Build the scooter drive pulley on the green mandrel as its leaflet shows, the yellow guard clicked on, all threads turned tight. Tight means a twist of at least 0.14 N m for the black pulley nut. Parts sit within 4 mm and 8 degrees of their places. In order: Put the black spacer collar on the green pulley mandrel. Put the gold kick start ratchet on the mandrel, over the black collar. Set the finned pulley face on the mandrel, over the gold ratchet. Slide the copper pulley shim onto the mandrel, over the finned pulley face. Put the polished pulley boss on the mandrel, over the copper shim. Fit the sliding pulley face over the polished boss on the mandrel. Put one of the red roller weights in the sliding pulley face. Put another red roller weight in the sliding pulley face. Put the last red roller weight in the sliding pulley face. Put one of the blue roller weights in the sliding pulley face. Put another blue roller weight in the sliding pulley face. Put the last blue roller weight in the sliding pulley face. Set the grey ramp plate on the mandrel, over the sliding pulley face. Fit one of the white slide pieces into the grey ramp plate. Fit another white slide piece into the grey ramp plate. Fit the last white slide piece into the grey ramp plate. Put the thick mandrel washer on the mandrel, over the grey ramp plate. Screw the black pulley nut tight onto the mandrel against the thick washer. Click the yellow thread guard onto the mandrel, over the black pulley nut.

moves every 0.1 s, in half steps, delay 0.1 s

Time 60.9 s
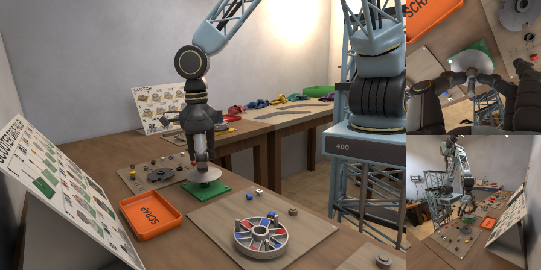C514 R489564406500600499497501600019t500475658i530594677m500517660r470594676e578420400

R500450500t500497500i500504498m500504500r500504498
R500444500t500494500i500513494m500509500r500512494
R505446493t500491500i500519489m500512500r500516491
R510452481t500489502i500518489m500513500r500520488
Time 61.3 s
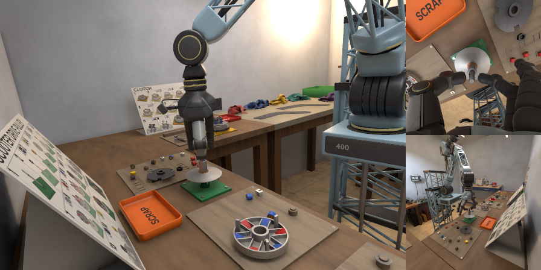C514 R489553406500600499497501600028t500471657i530603673m500523660r470601672e585417404

R514464466t500489508i500514490m500512504
R519476454t500489512i500512491m500512509r500510493
R522486447t500489515i500508493m500509512r500508494
R522492445t500490511i500505495m500510513r500507495
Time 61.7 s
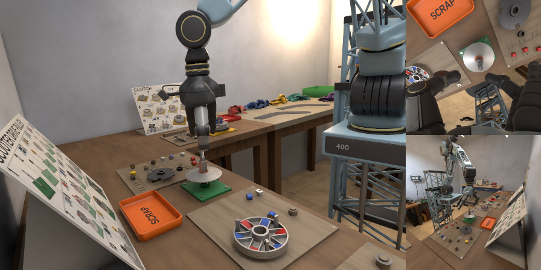C514 R493546398500600500497500600057t500458666i530621660m500539667r470618662e591415404

R522496447t500490507m500511509
R524498447t500490503i500505496m500511505
R524498445t500489501i500505496m500511502
R524500445t500489500m500511501
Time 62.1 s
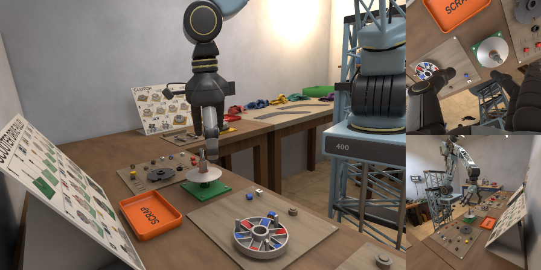C514 R498546387500600500497500600084t500445677i530621661m500552678r470625657e595414402

R522502445t500487499i500503497m500511500
R524504445t500487499m500511500
R522506447m500509500
R522508447t500496500
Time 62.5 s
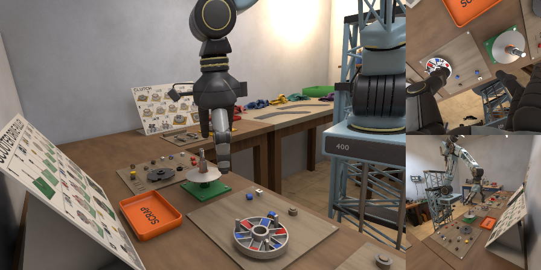C514 R503546375500600500497500600112t500430676i530624657m500565678r470625657e597414400

R522510447
R524510445
R524512447
R522514447
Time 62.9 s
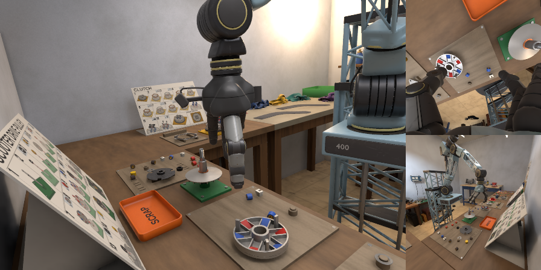C514 R508548363500600500497500600117t500428676i530625657m500569679r470625657e599415396

R520518449
R520522449
R521526453
R521530455
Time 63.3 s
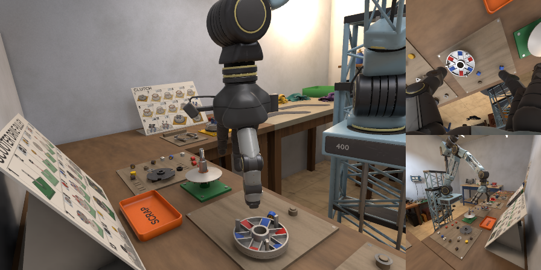C514 R512552354500600500497500600117t500428676i530625657m500569679r470625657e599416392

R516540462t500501500
R513546470
R506544483
R503536494
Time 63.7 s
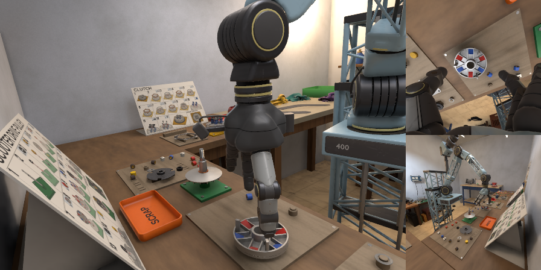C514 R516561345500600500497500600117t500429676i530625657m500569679r470625657e597420384

R500522500
hold
hold
hold
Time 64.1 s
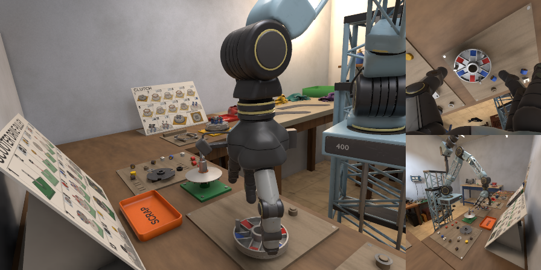C514 R516565345500600500497500600117t500429676i530625657m500569679r470625657e596421383

R500510500t500501500m500499500
R500520500t500505500m500496500
R500526500
R500526500m500496500
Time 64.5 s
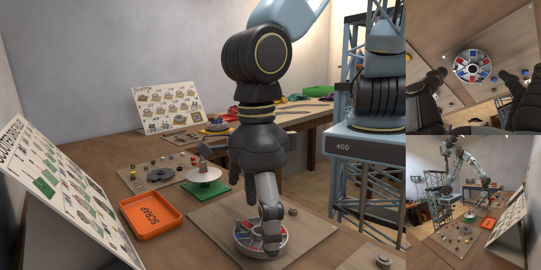C514 R516568345500600499497501600112t500431676i530625657m500567678r470625657e594422381

R500526500m500496500
R500524500t500502500m500496500
R500516500t500502500m500496500
R500510500t500503500m500496500
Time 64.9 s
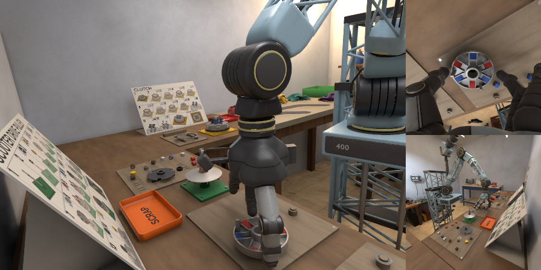C514 R516573345500600500497500600105t500434676i530625657m500562678r470625657e592424379

R500506500t500504500m500496500
Rm500496500
Rt500504500m500496500
Rm500496500
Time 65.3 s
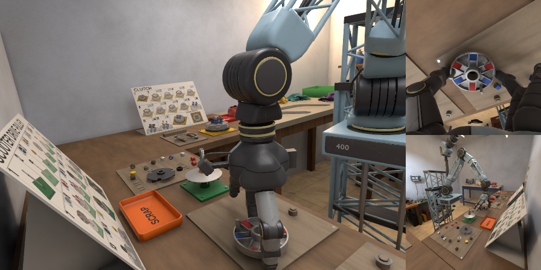C514 R516574345500600499497501600096t500438676i530625657m500557678r470625657e592424378

Rt500499500m500496500
Rt500502500i500499501m500495500
Rt500509500i500494505m500486499r500497503
R500496500t500515500i500493506m500478498r500493506
R500476502t500516500i500492506m500477498r500491507
R497452506t500518499i500492506m500475497r500490508
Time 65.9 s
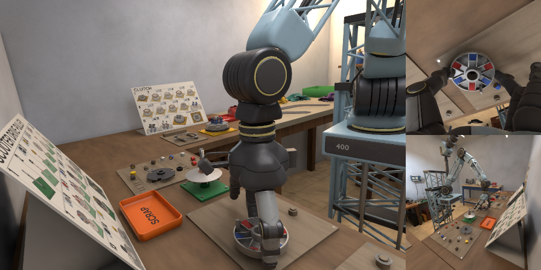C514 R516572345500600500497500600093t500439676i530618662m500555678r470617664e593424379

R492428521i500492506r500493505
R484414536i500492505r500496502
R476414555i500492505r500498501
R471424568i500492505r500495503
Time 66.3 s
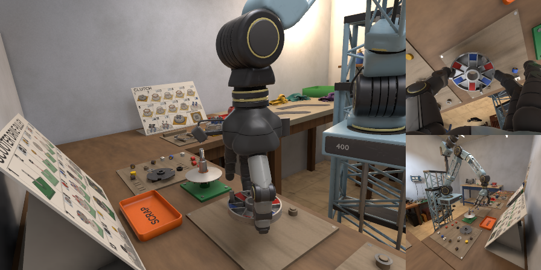C514 R513556352500600499497501600092t500439676i530608669m500555678r470608670e598417390

R468438576500498500500i500492505r500493504
R465446582i500492505
R462454589502498500500i500492504r500495502
R460460589502498498500r500496502
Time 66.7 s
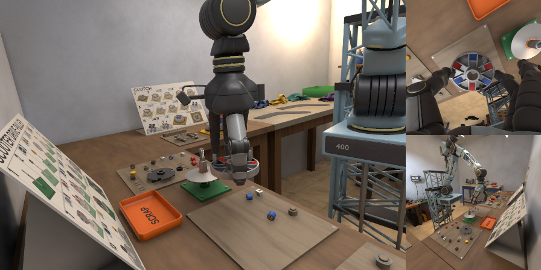C514 R505544370499600499495501600092t500439676i530599675m500555678r470601673e599413400

R462468589500498498500r500496502
R460472593500498500500i500498501r500495502
R461480597
R460488595502498500500
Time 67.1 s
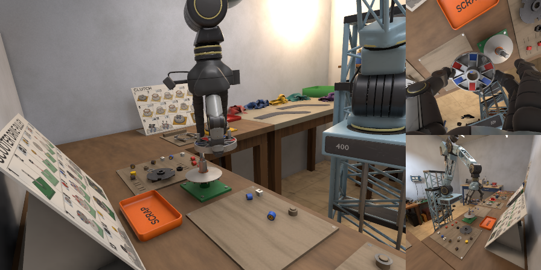C514 R497538389500600499494501600092t500440676i530595676m500556678r470596676e596413406

R460502589502498500500
R465514580
R478526551500498502500
R492530521
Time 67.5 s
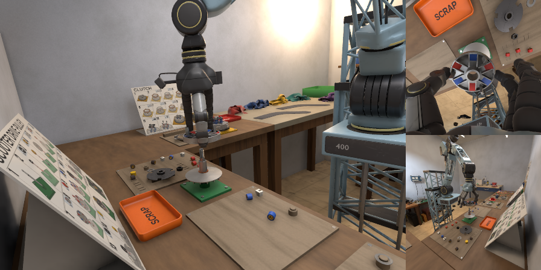C514 R490541405500600499492501600092t500440676i530595676m500555678r470595676e590414407

R500520502
hold
hold
R500498500
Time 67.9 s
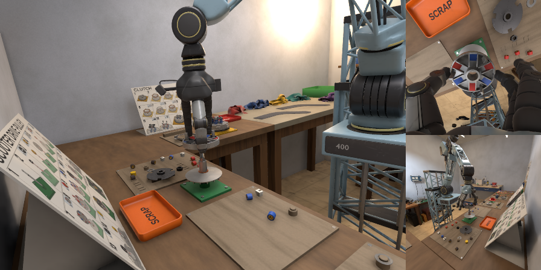C514 R490544406500600499492501600092t500440676i530595676m500555678r470595676e589415407

hold
R498500500
R498502500
R500508500
R500516500
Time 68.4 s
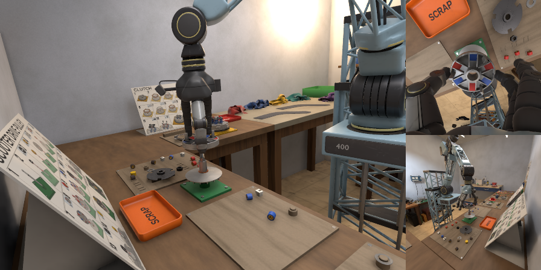C514 R489545406500600499492501600092t500440676i530595676m500555678r470595676e588415406

R500528500
R500536500
R502536500
R502532498
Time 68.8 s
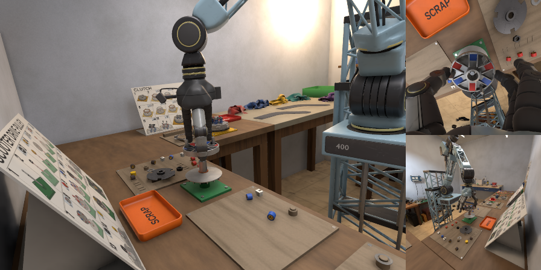C514 R489550406500600499492501600092t500440676i530595676m500555678r470595676e585416404

R500532498
R500534500
R500532502
R500528502
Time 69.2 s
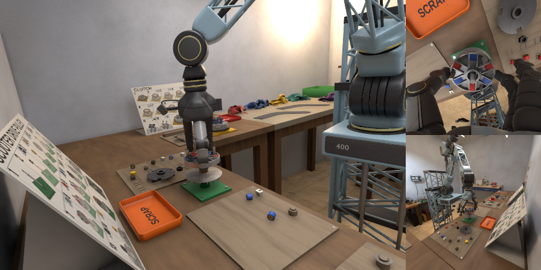C514 R489559405500600499492501600092t500440676i530595676m500555678r470595676e580419402

R500516500
hold
hold
hold
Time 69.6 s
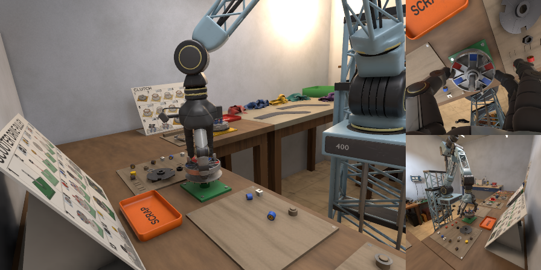C514 R489562405500600499492501600092t500440676i530595676m500555678r470595676e579420401

R500500500t500512500m500480498r500499500
Rt500504500m500493500r500499500
R500498500t500499500m500501500r500501500
Rr500501500
R500494500m500501500
R500488500t500499500
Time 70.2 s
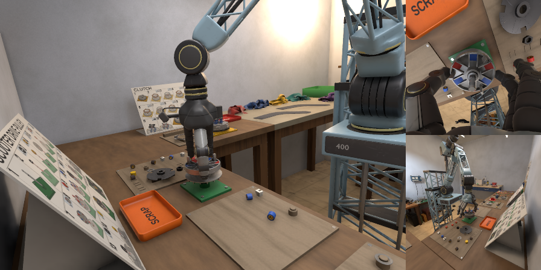C514 R489562405500600499492501600096t500438676i530595676m500557678r470596676e579420401

R500476500
R502466500
R502456500t500501500
R500454502t500496500i500514492m500503500r500514492
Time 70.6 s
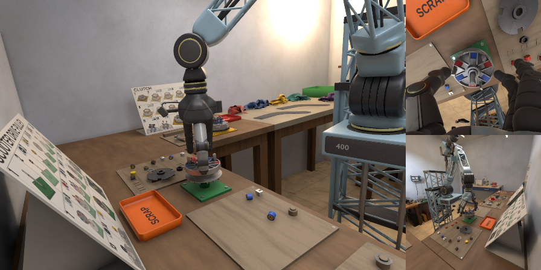C514 R489556405499600499492501600097t500437676i530595676m500558678r470595676e583418403

R500470502t500494500i500519489m500507500r500517491
R500490500i500520488r500517490
R500500498i500517488r500515489
Ri500511491r500512490
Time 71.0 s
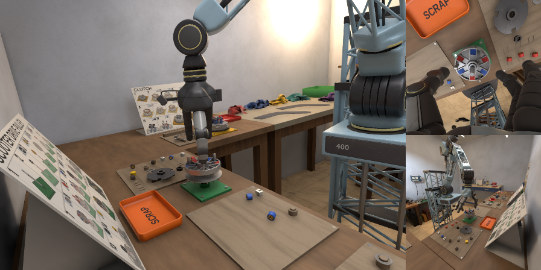C514 R489551405499600499492501600108t500433676i530615665m500564678r470613667e585416404

Rt500496500i500508493m500499500r500510492
R498490504500504498500m500496500
R497476512500508498500t500501500m500492500
R495472525500516500500t500506500m500490500
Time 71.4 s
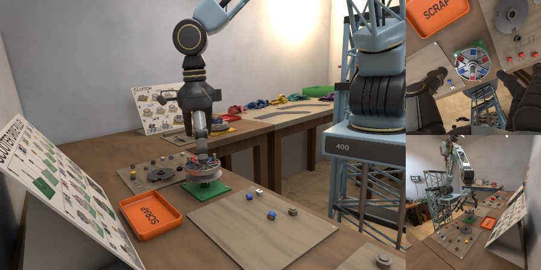C514 R489549406500600499494501600110t500429676i530624657m500562678r470624657e586416405

R494478535500522500500t500510500m500489500
R491488541500526500500t500511500m500489499
R489494544500528500500t500511500m500488494
R491498543500528500500t500509500m500488489
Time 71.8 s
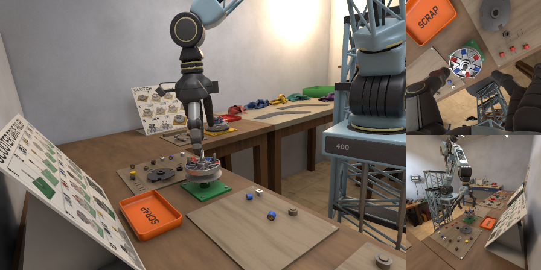C514 R488545413500600499510501599087t500438676i530625657m500549677r470625657e586416406

R491500543502528500500t500508500m500489485
R491504543502528500500t500508500m500490488
R491508543500528500500t500509497m500491493
R491512543500528500500t500511491m500490497
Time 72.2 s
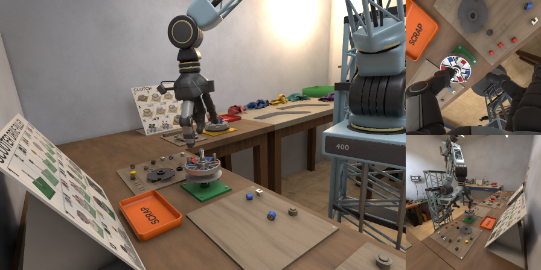C514 R486546422500600499531501595062t500448676i530625657m500534662r470625657e582417406

R491514543500528500500t500511487m500494499
R493516541500528500500t500511485m500495500
R493520541502528500500t500510489m500496500
R492522539502526500500t500509494
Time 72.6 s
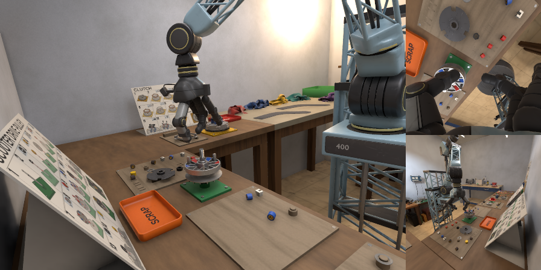C514 R484549432500600499550501587040t500463661i530625657m500526660r470625657e577419405

R492526537500524500500t500507498
R492528535500522500500t500506501
R492530533500522502500t500505501
R493534529502520502500t500503500m500498499
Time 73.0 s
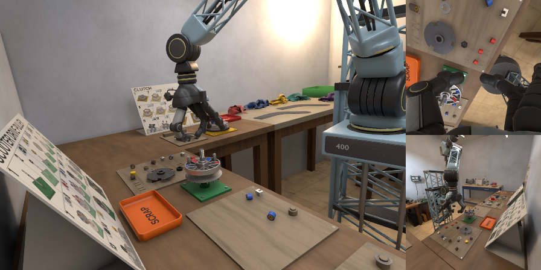C514 R482555439500600499564500577029t500471658i530625657m500523660r470625657e571423404

R497536527500516500500t500499500m500499500
R497540523500514500500t500502500
R496542521500512500500t500503499i500498502m500495498r500498502
R498542514500510500500t500502500i500500501m500501500r500499501
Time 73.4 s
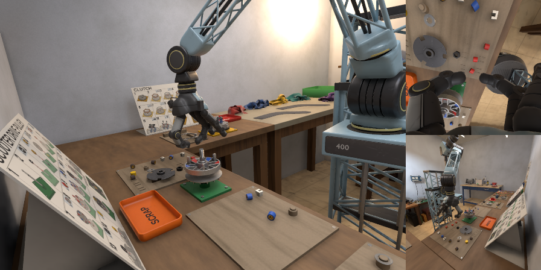C514 R481563445500600499573500568026t500473658i530625657m500522660r470625657e564427404

R497544510500508502500r500501500
R499542506i500501499m500503501
R498540504502502500500
R500526502
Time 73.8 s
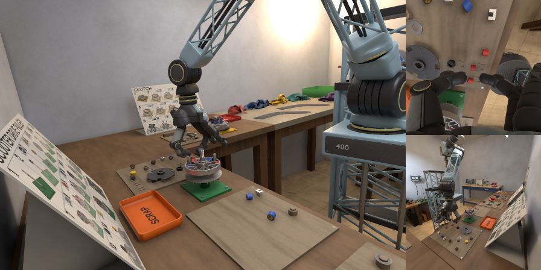C514 R480572447500600499576501565025t500474658i530623658m500523660r470625657e558431403

R500512500
Ri500503497
R500500500
hold
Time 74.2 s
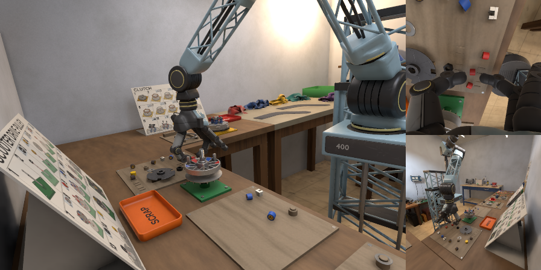C514 R480574447500600500577500564025t500474658i530622659m500523660r470624658e557432403

hold
R500504500t500503500i500502498m500498500
R500508500500502500500t500505500m500495500
R500510500t500505500
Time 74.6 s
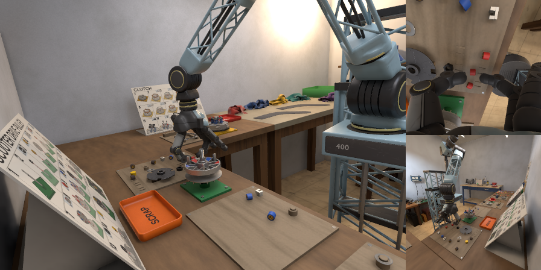C514 R480575447500600500577500564023t500475658i530622660m500522660r470624658e557432403

R500508500t500504500i500503497m500495500
R500506500t500503500m500495500
R500504500t500503500m500495500
Rt500503500m500495500
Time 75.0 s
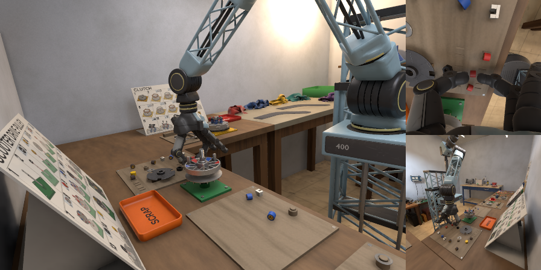C514 R480577447500600500577500564012t500480658i530621660m500516660r470624658e556433403

Rt500504500m500495500
Rt500504500m500495500
Rt500505499m500495500
Rt500501499m500498499
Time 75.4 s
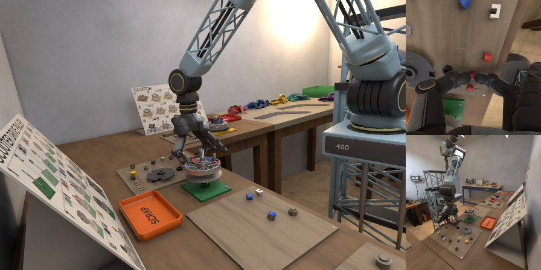C514 R480577447500600500577500564005t500483659i530621660m500512661r470624658e556433403

Rt500502498i500502498m500495497r500499501
R500502500t500504497i500497502m500492495r500494505
R500498500i500494505r500490508
R502480498t500506497i500493505m500491495
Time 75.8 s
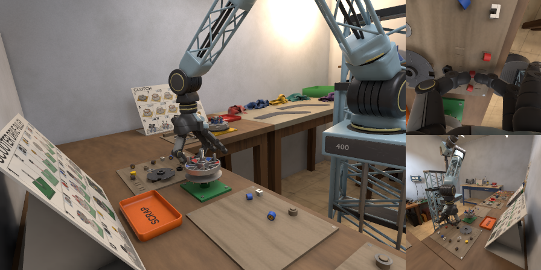C514 R480577447500600500577500564005t500483659i530615665m500511660r470619662e556433403

R502458496i500495504r500492506
R503430488502500504500i500496503r500492505
R503412477505500506500i500494504r500492505
R508408465507502505500i500497502r500492505
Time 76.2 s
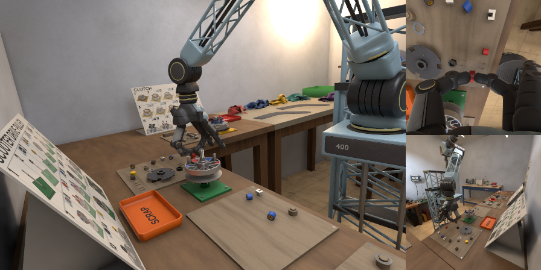C514 R480564444498600501577501564005t500483659i530609669m500511660r470608669e566426402

R509414457511502507500r500492505e581462487
R510420443513502509500i500499501r500493504e590460496
R514422424517504512500e598456511
R513436418520504514500e589462518
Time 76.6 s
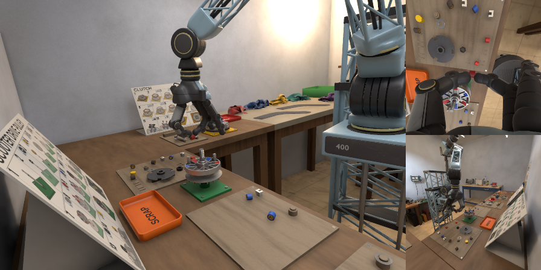C514 R483546433491599511579500562005t500483659i530607671m500511660r470600674e585418402

R512456424517504512500i500501499r500497501e566474511
R510474430515504510500e548486495
R511490434515502510500
R512526432515502512500i500497502r500497501
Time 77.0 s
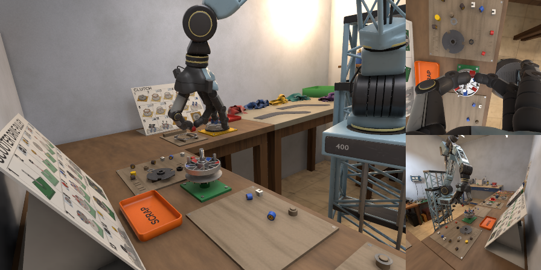C514 R485539418483596523580500560005t500483659i530607670m500511660r470597675e596414401

R511562438515502510500
R506582461e484538409
R503578488502502502500e476542416
R500558502i500501499e479534440
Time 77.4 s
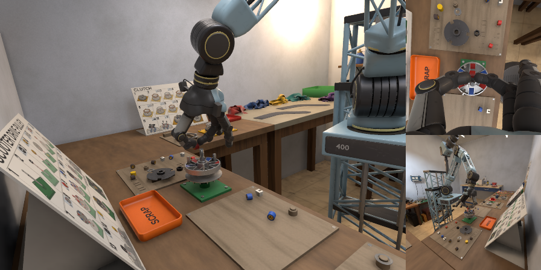C514 R487554409479593530581500559005t500483659i530604673m500511660r470595676e594421384

R500538502
R500516502i500500499
R500504502i500497501
Ri500495502
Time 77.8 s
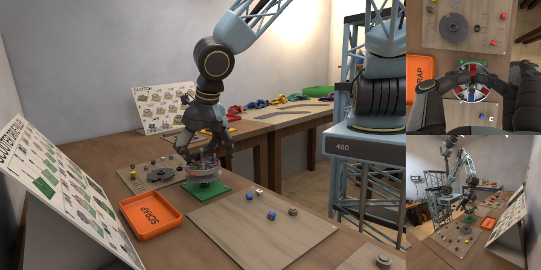C514 R487559410479593529581500559005t500483659i530604672m500511660r470595676e592424380

Ri500494503
Ri500494503
R500502500i500494503
R500504500
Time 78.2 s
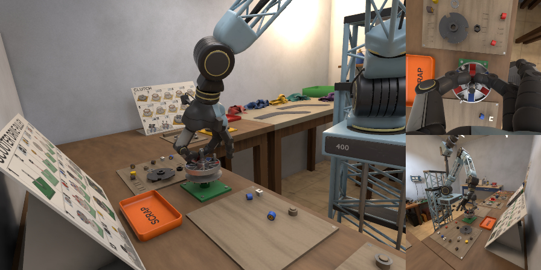C514 R487559410479593529581500559005t500483659i530597675m500511660r470595676e592424380

R500508502
R500512502
R500510500
R500506498
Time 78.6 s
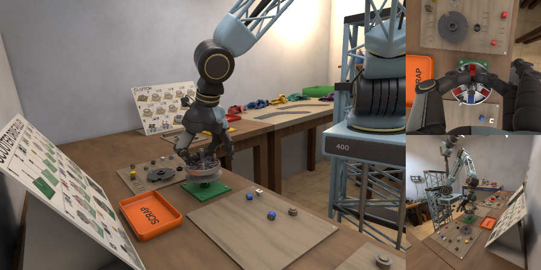C514 R487561410479593529581500559005t500483659i530595677m500511660r470595676e591424379

R500502500
hold
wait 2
Rt500503499m500496498
Rt500499500m500499500
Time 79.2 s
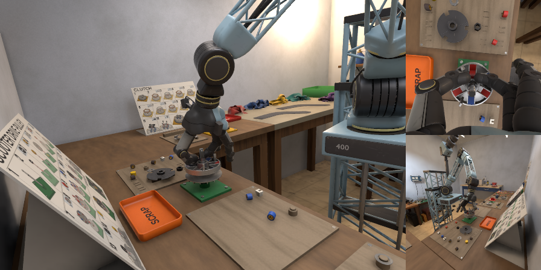C514 R487561410479593529581500559005t500483659i530594677m500511660r470595676e591425379

R500498500m500501500
R500494500
R500480500t500498500i500504498m500503500r500504498
R500462504t500496500i500516491m500507500r500515492
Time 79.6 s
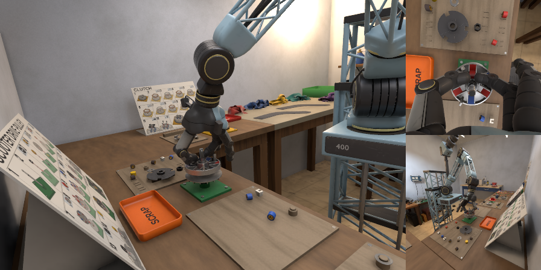C514 R486560410479593529581500559007t500482659i530595676m500512661r470595676e592424379

R498440518498502498500t500493499i500519489m500509499r500520489
R493430543493502495500t500493499i500519488m500509499r500519488
R485452580487502489500t500496499i500515490m500506500r500515489e484482552
R482488611480502486500i500511491r500510492e449504530
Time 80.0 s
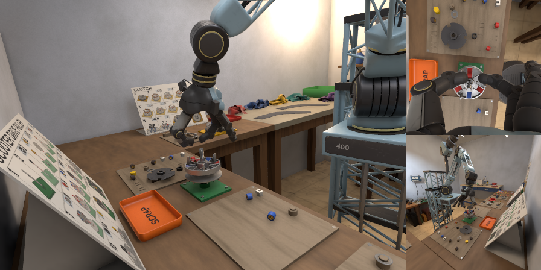C514 R485548419482595525582500558023t500475658i530617663m500522660r470617663e594419389

R479520617478502486500i500507494r500507494e422524507
R481534613480504486500e405538497
R482546605481504488500e392552492
R483556597483502488500i500501499e386566491
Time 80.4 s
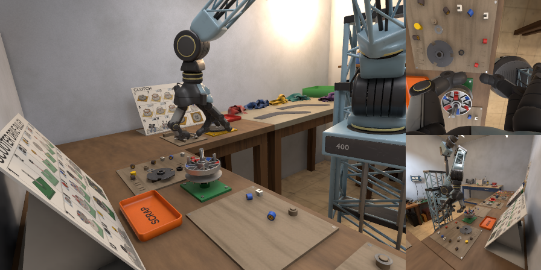C514 R481554442493599510583500556025t500475657i530624658m500523660r470624657e574426389

R486566586485500490500e390566502
R488574572487502491500e400556527
R492572555489502495500e422542537
R496560533e449530526
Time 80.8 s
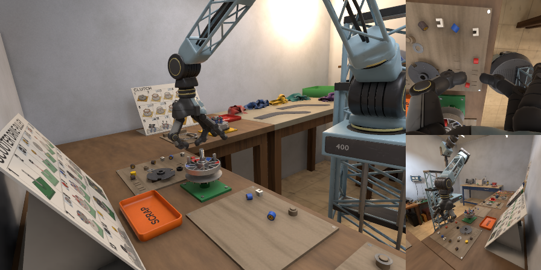C514 R478569457500600500583500555025t500475658i530624657m500523660r470624657e553439393

R499540512498500500500
R502518502
hold
hold
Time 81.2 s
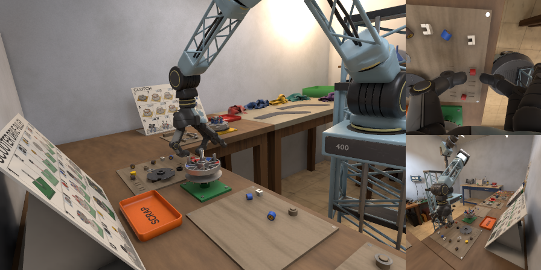C514 R478574459500600499583501555025t500475658i530624657m500523660r470624657e550441395

hold
R500504500t500503500m500497500
R500508498t500505500m500495500
R500512498m500495500
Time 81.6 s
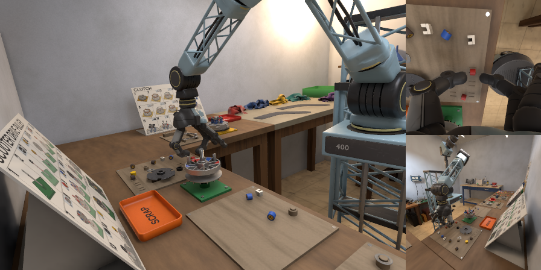C514 R478575459500600499583501555021t500477658i530624657m500521660r470624657e549441394

R502510500t500504500m500495500
R502508500t500503500m500495500
Rt500503500m500495500
Rt500503500m500495500
